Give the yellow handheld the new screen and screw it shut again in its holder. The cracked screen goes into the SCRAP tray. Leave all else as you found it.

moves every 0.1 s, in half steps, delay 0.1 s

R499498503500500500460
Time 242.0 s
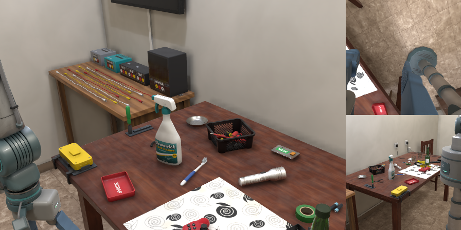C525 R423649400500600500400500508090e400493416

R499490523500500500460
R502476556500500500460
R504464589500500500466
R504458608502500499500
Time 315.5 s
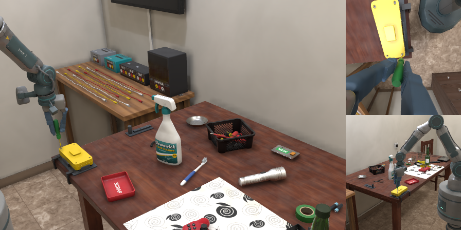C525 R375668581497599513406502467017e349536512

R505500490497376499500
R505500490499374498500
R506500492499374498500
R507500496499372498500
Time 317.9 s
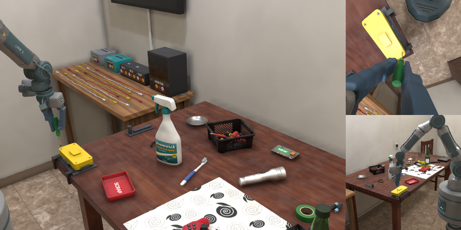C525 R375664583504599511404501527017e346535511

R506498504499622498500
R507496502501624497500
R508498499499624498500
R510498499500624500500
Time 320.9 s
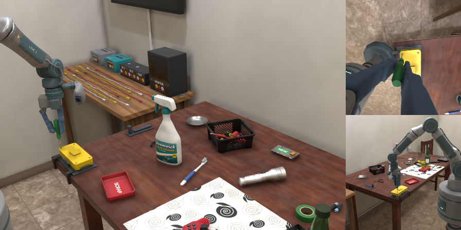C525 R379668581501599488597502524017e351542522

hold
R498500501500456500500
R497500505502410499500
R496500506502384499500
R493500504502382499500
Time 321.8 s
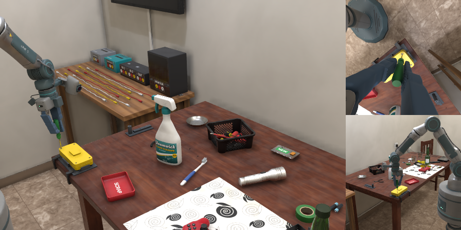C525 R378668584512599496520501598017e347540520

R491500497500382500500
R490500495500382500500
R492500494498384501500
R493500492498384501500
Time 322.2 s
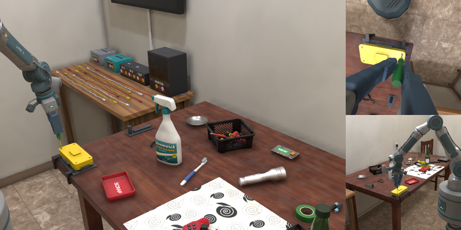C525 R376668584511599507441501581017e346537515

R493500492498382501500
R494500489500382500500
R496500489500384500500
R498500488500384500500
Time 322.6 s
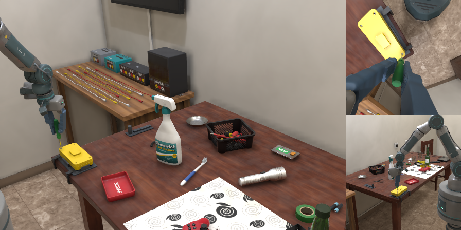C525 R375668582503599512401501511017e347536513

R501500489499382498500
R503500489497382499500
R505500490499382498500
R506500492499384498500
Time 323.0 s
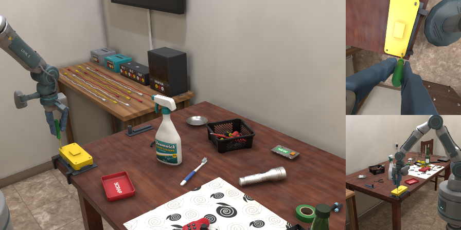C525 R375667581493599511424502435017e350537513

R506500494499382498500
R507500496499382498500
R507500496499382498500
R508500498501384497500
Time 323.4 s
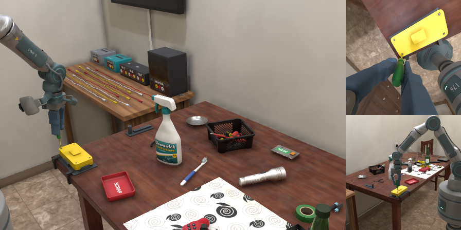C525 R376667579487599502497501400017e353539516

R508500499501382497500
R507498502502392499500
R504492501
R499486498499498498500
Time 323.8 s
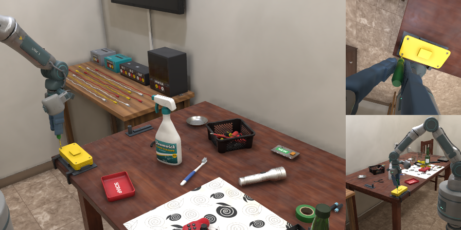C525 R378667580490599493570502429017e353541519

R494484496501560497500
R492488494502602499500
R491492497500620500500
R489494499499622503500
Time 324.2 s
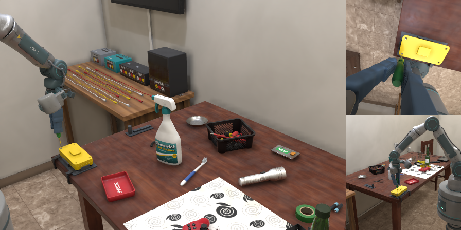C525 R378666579489599496546502411017e353540517

R489494504501624502500
R490494503500624500500
R490492503500624500500
R492492507500622500500
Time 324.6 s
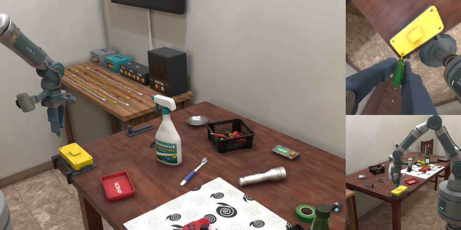C525 R376665580490599506462501407017e351537513

R494494506500620500500
R496498508500620500500
R498498507502620499500
R500496506502618499500
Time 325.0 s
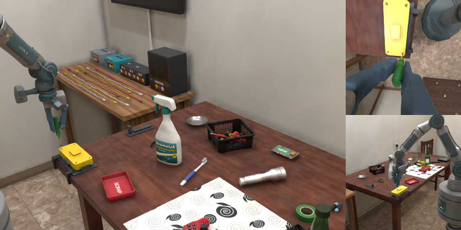C525 R375664581496599511409501458017e348535511

R502496506502618499500
R504498505500618500500
R506498504500620500500
R508498504499622498500
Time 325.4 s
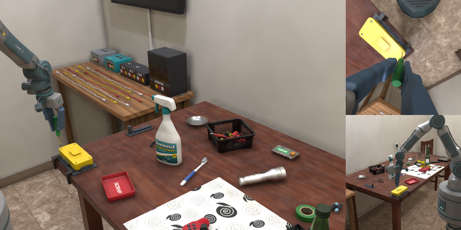C525 R376664583507599510412501548017e346535512

R507498502499624498500
R508498499499626498500
R509496495501626497500
R506496494501624497500
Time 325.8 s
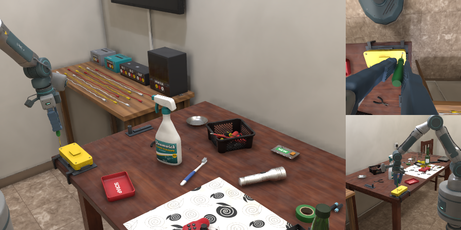C525 R377665584512599501480502598017e346537516

R506498494499624498500
R506498492500624500500
R503498491500624500500
R501498489500624500500
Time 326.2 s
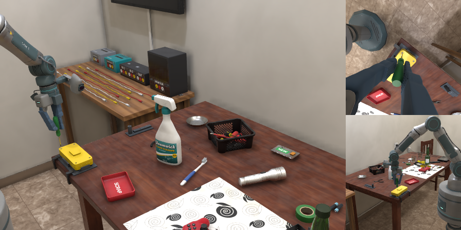C525 R379664583509599492562501578017e348540519

R499498492498590501500
R501496496498542501500
hold
hold
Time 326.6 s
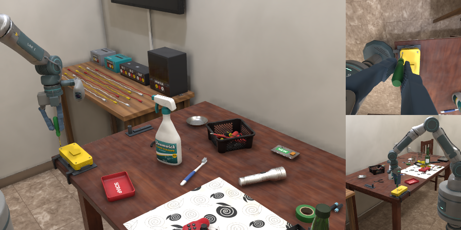C525 R380664581502599488596502527017e350541520

R497498499500500500500
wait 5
R497504497502504499500
R497512497502506499500
R499512496
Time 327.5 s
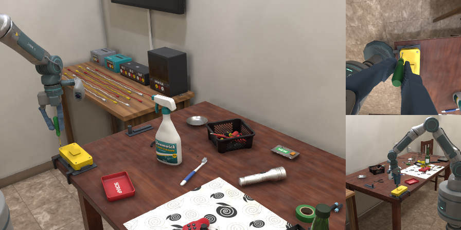C525 R379665581501599488596502526017e350541520

R499508498
R499504498
R497504499
hold
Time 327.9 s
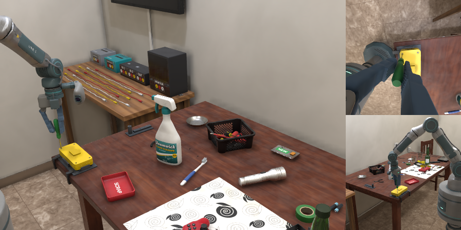C525 R379667581501599488597502525017e351542521

hold
R497500503500450500500
R496500506500400500500
R494500506500374500500
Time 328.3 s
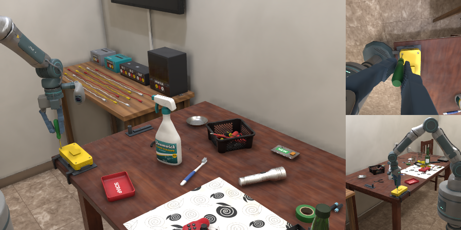C525 R379667582503599488594502535017e350542522

R493500504502372499500
R490500503502372499500
R490500503500372500500
R490500501498372501500
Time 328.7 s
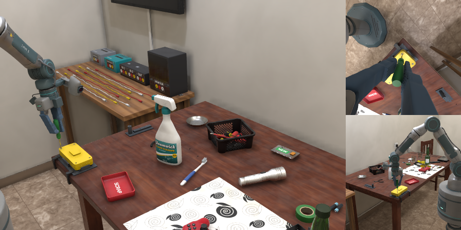C525 R378667583512599495533501595017e347540520

R491500499499372503500
R490500495501374502500
R490500495500378500500
R491500492500380500500
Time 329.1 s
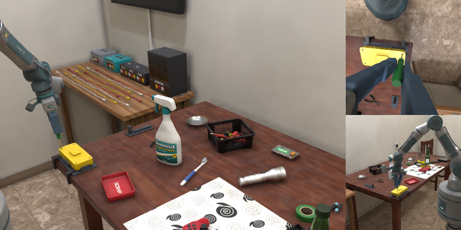C525 R377667584511599506447501585017e346537516

R493500492498382501500
R495500491498384501500
R496500489500386500500
R498500488500384500500
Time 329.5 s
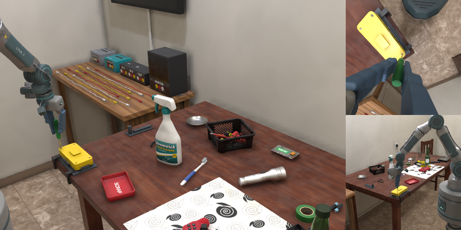C525 R375667583504599512402501517017e347536513

R501500489500380500500
R503500489497378499500
R503500491499376498500
R505500490499374498500
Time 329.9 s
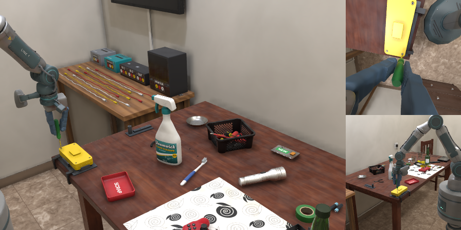C525 R375667581493599511421501439017e350537513

R506500492499372498500
R506500494499372498500
R508500498499374498500
R508500499499374498500
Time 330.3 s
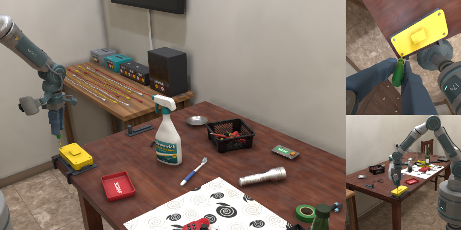C525 R376667579487599502498502400017e353539516

R509500501501372497500
R506498500502400499500
R502494499502458499500
R499486498499500498500
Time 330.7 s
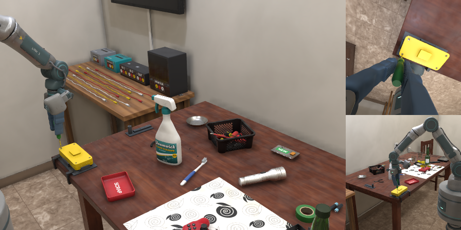C525 R378667580490599492573502432017e353541519

R497472497499510498500
R497470499
R497480499
hold
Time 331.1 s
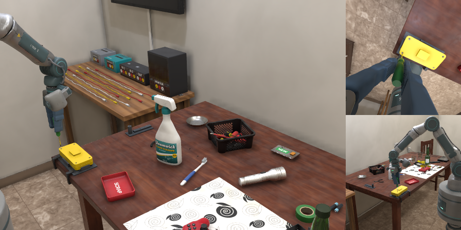C525 R378664579491599492573501431017e352540518

hold
hold
hold
R502490493500528500500
R507482489500560500500
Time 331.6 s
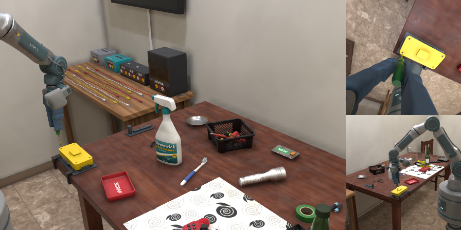C525 R378663580491599492572501431017e352540517

R510482484502588499500
R511490484500604500500
R513496483500614500500
R515496482500616500500
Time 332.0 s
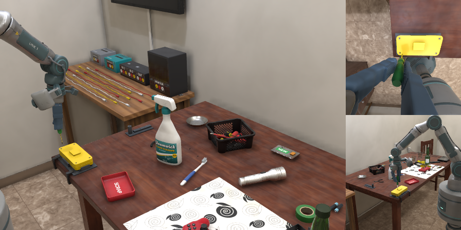C525 R380661577488599498526501403017e353537513

R515496480500616500500
R515496480500616500500
R515496482500616500500
R517496480500616500500
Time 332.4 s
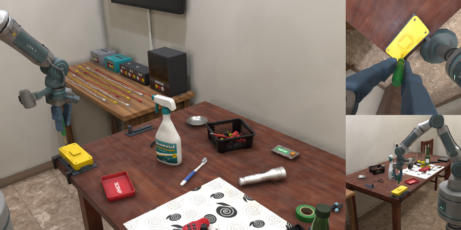C525 R383661574490599507456501410017e352535507

R517496480500616500500
R517496480500616500500
R517494480499616498500
R516494478499618498500
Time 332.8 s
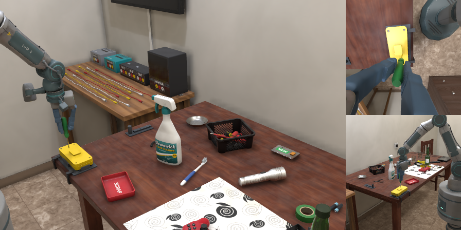C525 R387661570497599512404501471017e351532503

R516496478501618497500
R516496478502618499500
R515496476500616500500
R515496476500616500500
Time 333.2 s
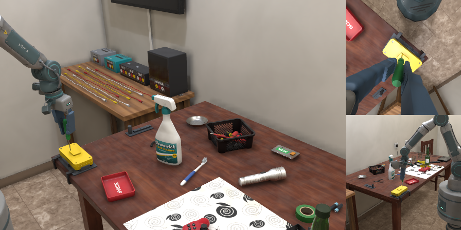C525 R391660566508599509420501559017e349531501

R514496479499616498500
R513496477499618498500
R513496477497618499500
R513496477498618501500
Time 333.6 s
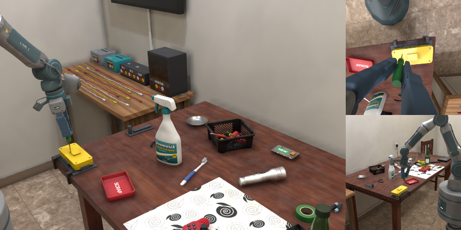C525 R394660561512599501488501599017e350531501

R513496477500618500500
R513496475499618498500
R511494477499616498500
R510496480497616499500
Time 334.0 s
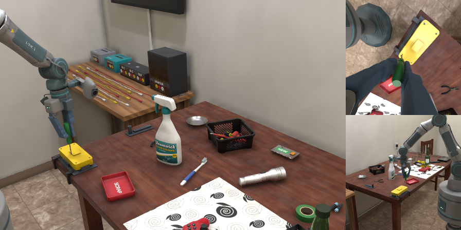C525 R397660557508599492566501576017e352533503

R511496477498616501500
R512500479500612500500
R507516483500586500500
R503530491497556499500
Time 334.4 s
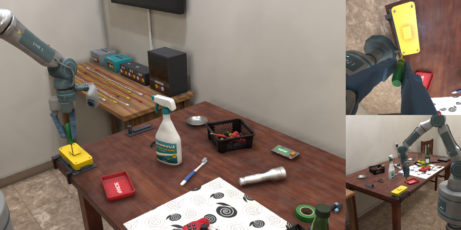C525 R400659553500599488599502514017e356534503

R501526496498526501500
hold
hold
R497496497
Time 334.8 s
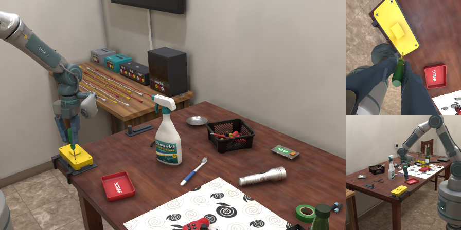C525 R401664552495599488598502479017e360536505

hold
hold
R497498499499502498500
hold
